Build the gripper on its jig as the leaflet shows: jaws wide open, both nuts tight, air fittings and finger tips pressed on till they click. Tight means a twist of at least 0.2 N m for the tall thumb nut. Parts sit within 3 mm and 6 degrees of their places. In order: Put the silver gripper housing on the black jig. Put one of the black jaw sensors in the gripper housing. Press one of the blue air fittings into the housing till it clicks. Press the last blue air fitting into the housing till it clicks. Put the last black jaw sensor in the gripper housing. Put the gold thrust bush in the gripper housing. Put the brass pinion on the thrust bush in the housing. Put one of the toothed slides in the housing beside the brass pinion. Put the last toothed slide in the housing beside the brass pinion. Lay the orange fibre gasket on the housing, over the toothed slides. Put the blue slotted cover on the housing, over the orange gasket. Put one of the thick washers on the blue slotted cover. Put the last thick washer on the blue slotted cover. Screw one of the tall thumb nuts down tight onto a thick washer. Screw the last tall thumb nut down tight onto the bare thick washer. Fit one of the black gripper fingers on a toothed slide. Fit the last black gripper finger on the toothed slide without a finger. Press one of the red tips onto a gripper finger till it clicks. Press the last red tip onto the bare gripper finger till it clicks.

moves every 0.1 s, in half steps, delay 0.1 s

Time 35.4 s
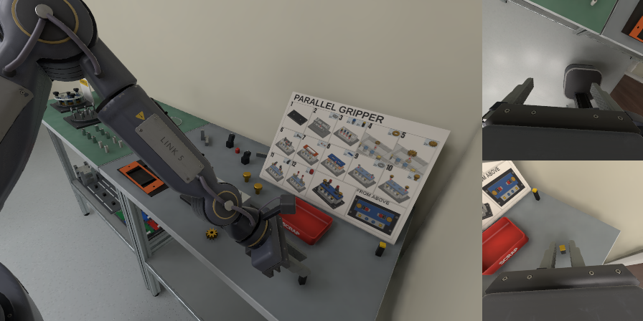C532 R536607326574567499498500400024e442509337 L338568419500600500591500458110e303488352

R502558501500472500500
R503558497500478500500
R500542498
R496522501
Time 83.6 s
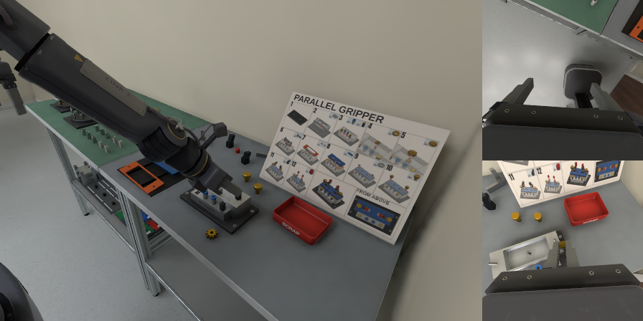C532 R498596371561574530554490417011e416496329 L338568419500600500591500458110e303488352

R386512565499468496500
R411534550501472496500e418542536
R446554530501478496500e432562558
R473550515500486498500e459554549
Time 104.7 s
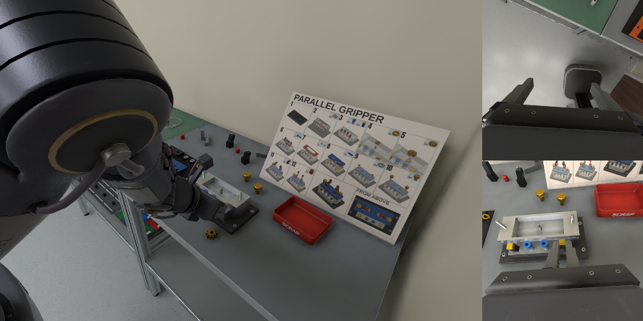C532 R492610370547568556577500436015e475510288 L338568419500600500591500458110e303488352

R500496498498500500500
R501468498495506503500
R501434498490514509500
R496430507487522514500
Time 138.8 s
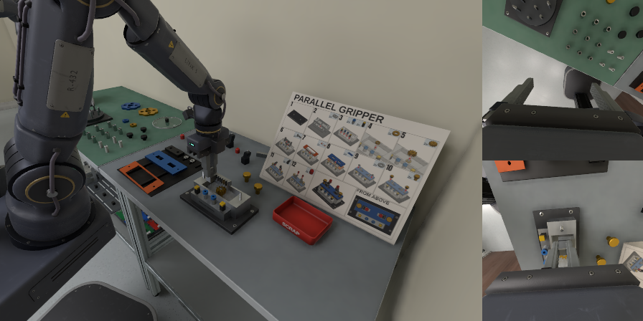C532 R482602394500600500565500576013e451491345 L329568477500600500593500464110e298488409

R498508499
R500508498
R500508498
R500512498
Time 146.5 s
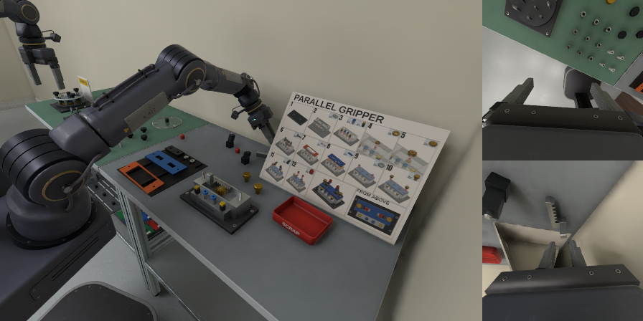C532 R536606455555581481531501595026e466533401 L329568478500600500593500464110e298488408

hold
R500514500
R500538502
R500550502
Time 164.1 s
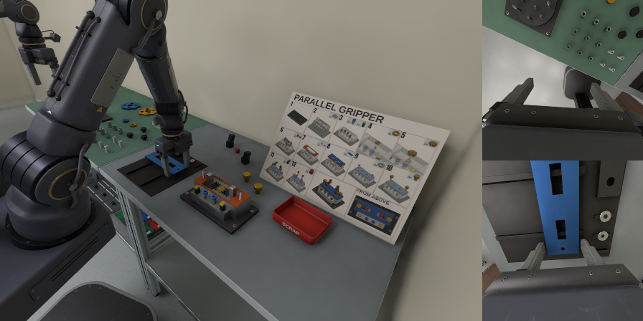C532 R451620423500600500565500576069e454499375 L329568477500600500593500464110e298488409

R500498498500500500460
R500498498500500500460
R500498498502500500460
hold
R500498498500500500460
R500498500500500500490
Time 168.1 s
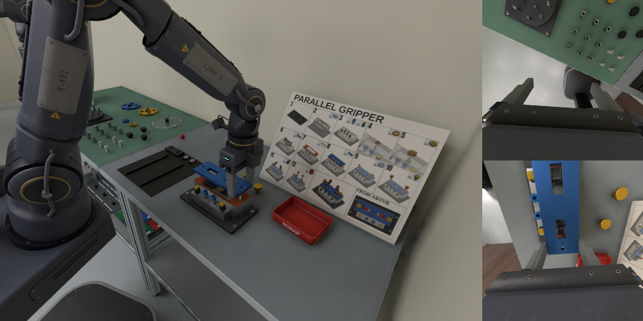C532 R504600376500600500564500577059e452491344 L329568477500600500593500464110e298488409

R498498499502500501500
R498498499
hold
R498498499
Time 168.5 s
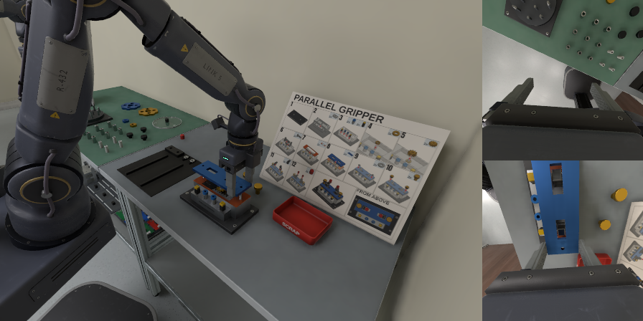C532 R504600376499600500564500577059e452491344 L329568477500600500593500464110e298488409

R498502499
R500506498
R499508496
R498508499
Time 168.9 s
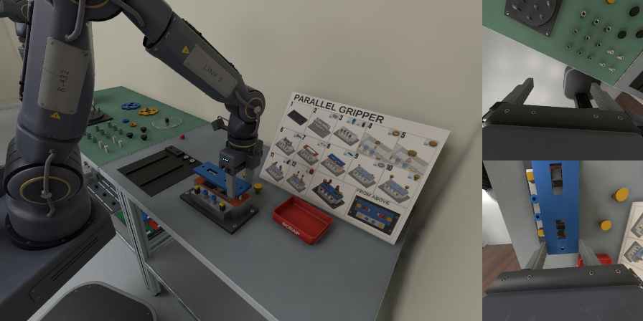C532 R504601376499600500564500577059e453492344 L329568477500600500593500464110e298488409

R498508499
R498508499
R498508499
R498506499
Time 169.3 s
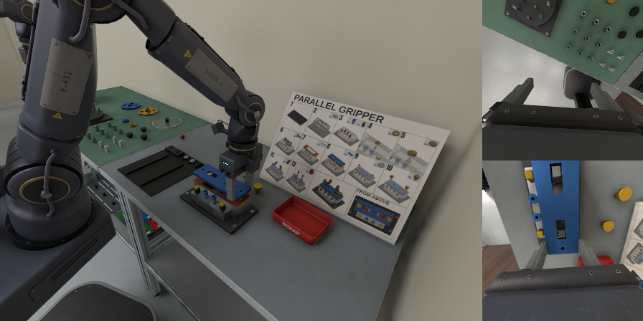C532 R503603376499600501564500577059e454492345 L329568477500600500593500464110e298488409

R500506498
R500508498
R498510500
R498508499
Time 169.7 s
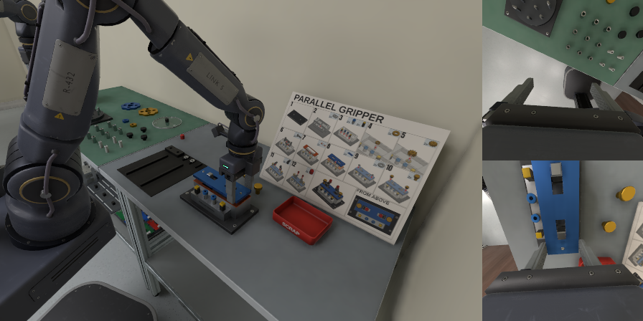C532 R504606376499600500564500577059e455493346 L329568477500600500593500464110e298488409

R498506499
R498508499
R498508499
R498506499
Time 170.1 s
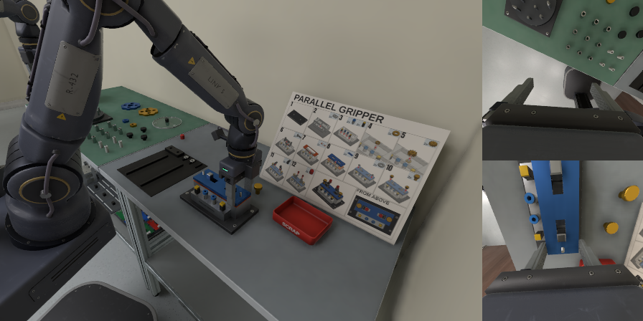C532 R503608376499600500564500577059e456494346 L329568477500600500593500464110e298488409

hold
hold
R498500499500500500510
R498500499500500500507
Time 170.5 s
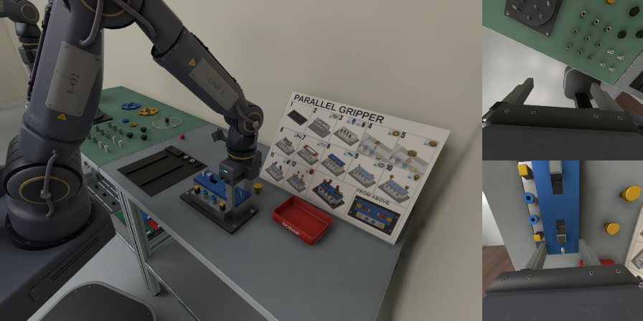C532 R504608376500600501564500577059e457494347 L329568477500600500593500464110e298488409

hold
hold
R500492500500502500500
R498454500500512500500
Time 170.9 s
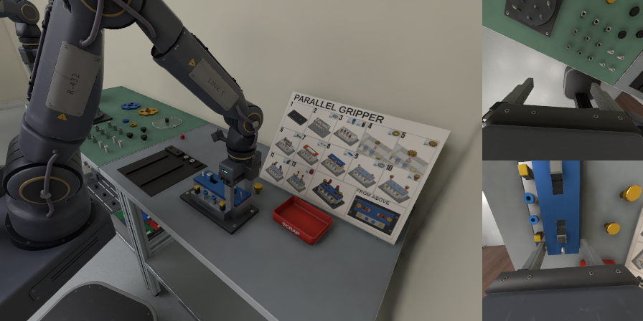C532 R503608376500600500564500576066e457494347 L329568477500600500593500464110e298488409

R492418508500526500500
R468424545500546500500
R442456584500564500460
R429496604500572500460
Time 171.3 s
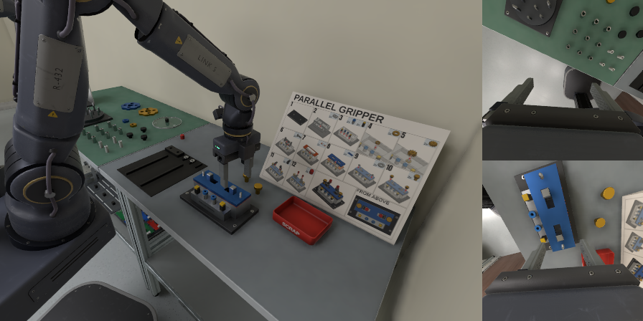C532 R499595382500600501582500558066e450490343 L329568477500600500593500464110e298488409

R428520602500574500460
R428532602500574502500
R428534602500576502460
R428536602500576500473
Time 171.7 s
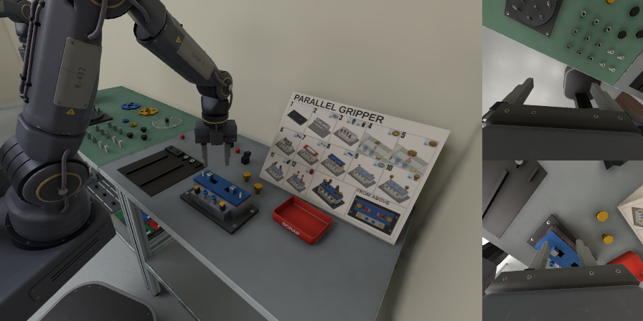C532 R484600404500600500600500508044e451491351 L329568477500600500593500464110e298488409

R430536600500574500500e509520580
R432536599502574500500
R433534597502572500500
R437530589502566500500
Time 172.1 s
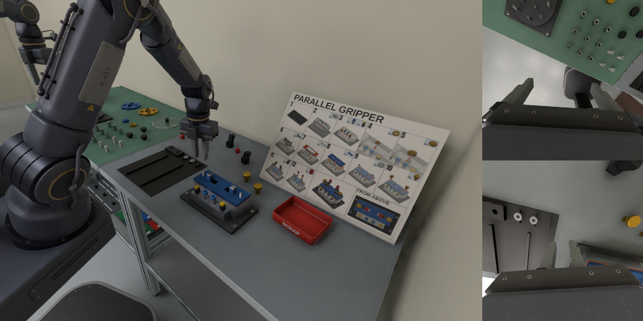C532 R470608426500600500590500456024e453495368 L329568477500600500593500464110e298488409

R448524572502556501500
R471514540502534501500
R489504513
hold
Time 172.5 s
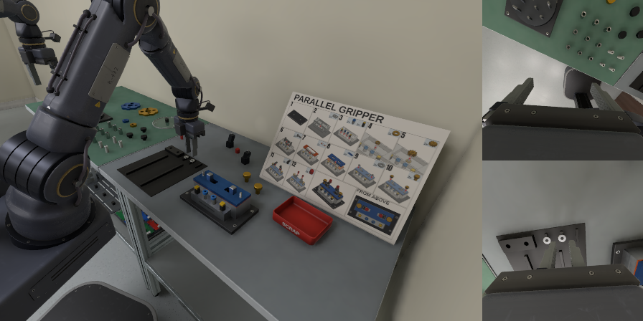C532 R461612439500600500571500429024e449499383 L329568478500600500593500464110e298488409

hold
hold
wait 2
R501500498
hold
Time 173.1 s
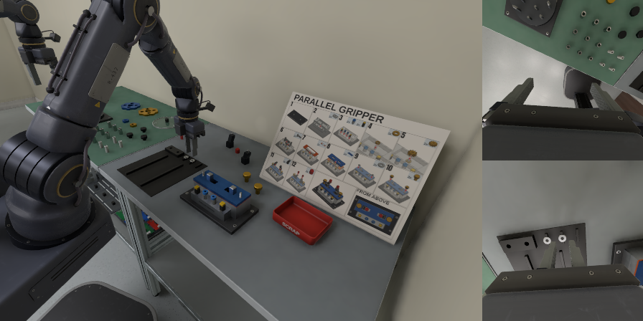C532 R461612439500600501571501429024e449499383 L329568477500600500593500464110e298488409

hold
hold
R500518500
R500536502
R500538500
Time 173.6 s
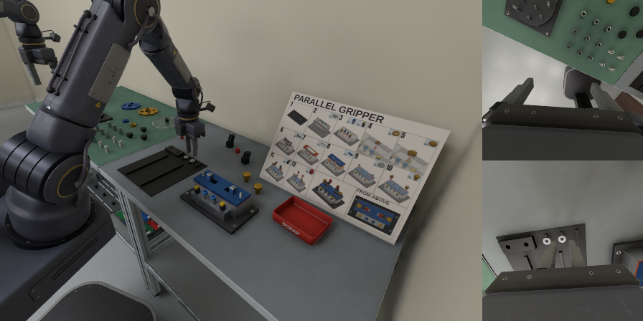C532 R461614439500600501571501430024e449500384 L329568477500600500593500464110e298488409

R500524500
R499512496
R500504498500500500500
R500500498
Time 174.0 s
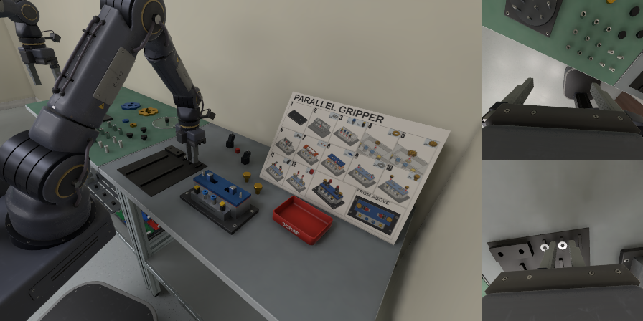C532 R461620439500600501571501430024e450503387 L329568478500600500593500464110e298488409

R500498498500500500476
hold
hold
hold
hold
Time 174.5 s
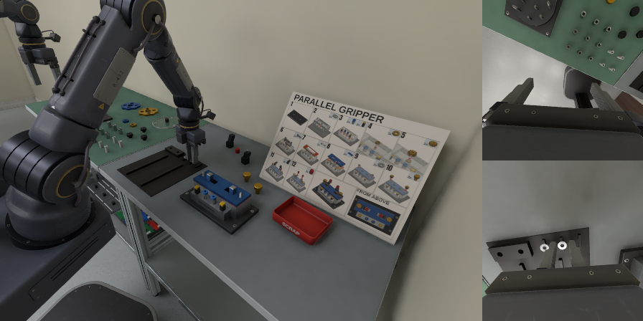C532 R461620439500600500571500430024e450503387 L329568477500600500593500464110e298488409

hold
hold
hold
R500458498500508500500
R502416491500518500500
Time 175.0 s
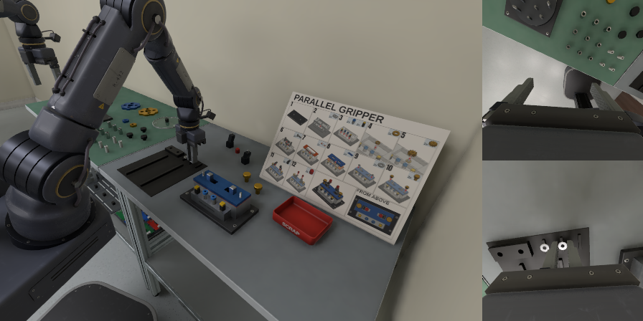C532 R461619439500600500571500429016e450503387 L329568478500600500593500464110e298488409

R514402464500538500500
R527418432500556500500
R537448407498566500500
R542474393498568500500
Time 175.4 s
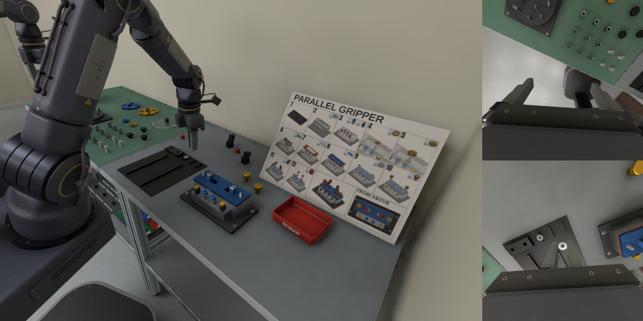C532 R465601429500600501545501411016e446493374 L329568477500600500593500464110e298488409

R545492388498568500500
R543502389500566500500
R537508400500558500500
R529506423500546500500
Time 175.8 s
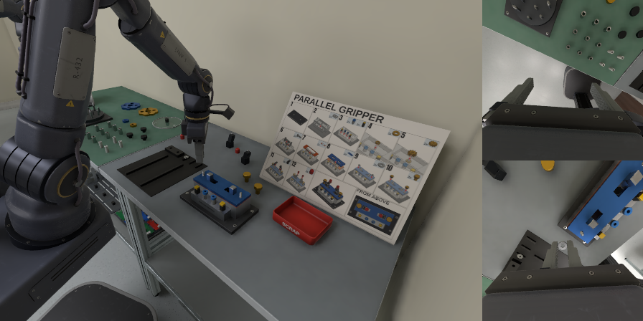C532 R474600406500600501498501400016e445489358 L329568477500600500593500464110e298488409

R516502455498526500500
R504500485
R500500498500502498500
hold
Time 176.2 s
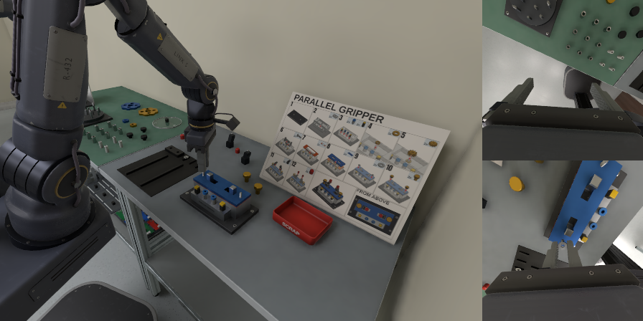C532 R477601399499600500481500402016e444488353 L329568477500600500593500464110e298488409

hold
hold
R500502498500498500500
R500506498
R500510498
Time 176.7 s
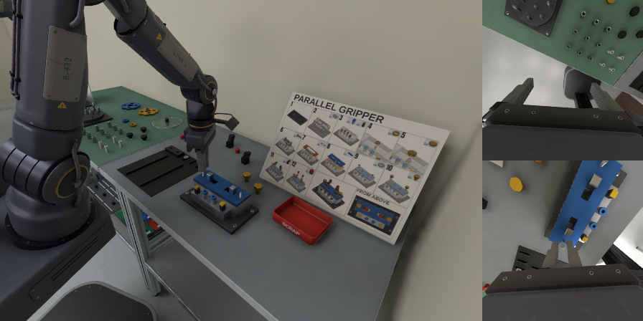C532 R477601399500600500481500402016e444488353 L329568477500600500593500464110e298488409

R500510498
R498510499
R498510499
R500512498
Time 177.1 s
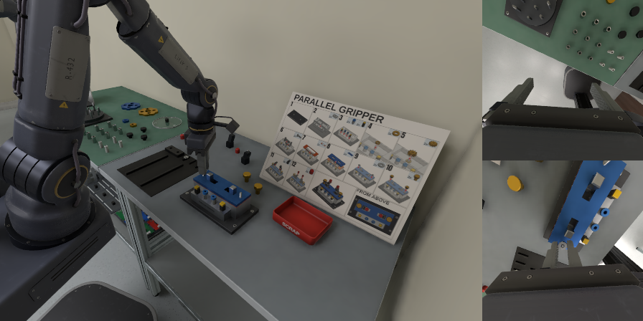C532 R477603399500600500482500402016e445488354 L329568477500600500593500464110e298488409

R500510498
R500510498
R500508498
R500504498
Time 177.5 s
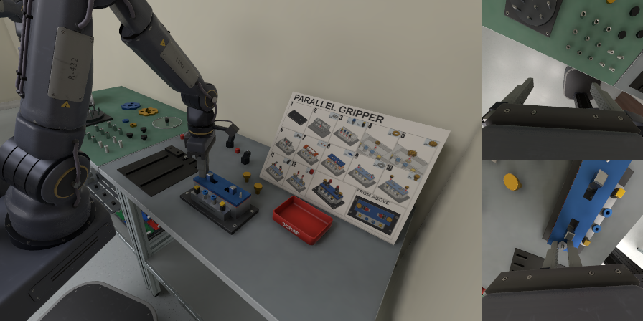C532 R477606399500600500482500402016e446489356 L329568477500600500593500464110e298488409

hold
R500500498
hold
R500500498500500500510
R500498498500500500507
hold
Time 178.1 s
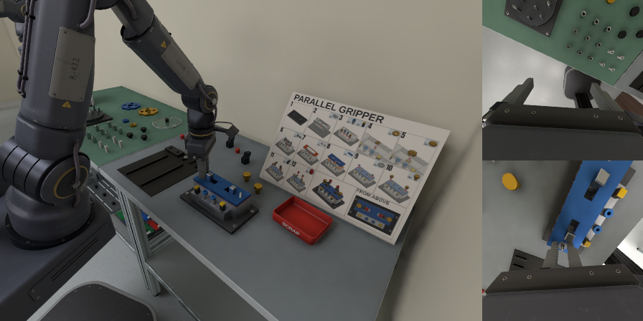C532 R477606399500600500481500402016e446489357 L329568477500600500593500464110e298488409

hold
R498494500
R498460500500494500500
R496430507500486500500
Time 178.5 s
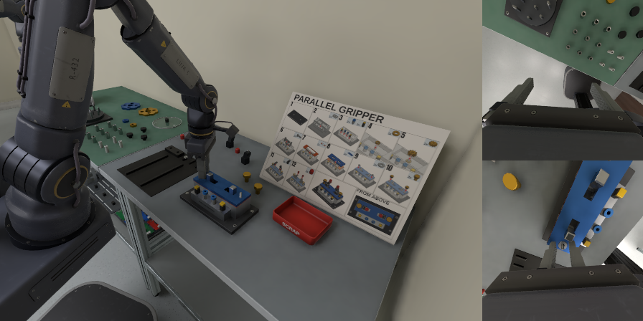C532 R477605399500600500482500402023e446489357 L329568477500600500593500464110e298488409

R478438538500470500500
R462470571500454500505
R454506590500446500500
R453528594500444500500
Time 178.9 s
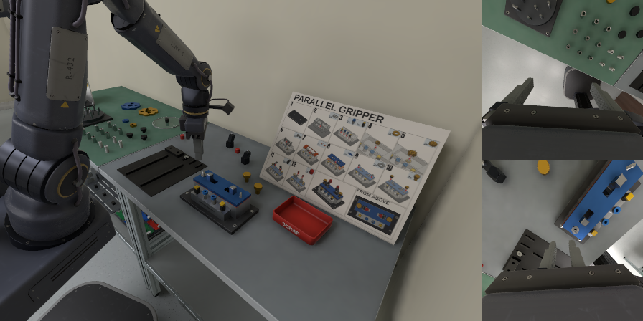C532 R472595409500600500508500400023e443487353 L329568477500600500593500464110e298488409

R454540590500448500500
R452546590500446500500
R453546588500446500500
R455544585502448501500
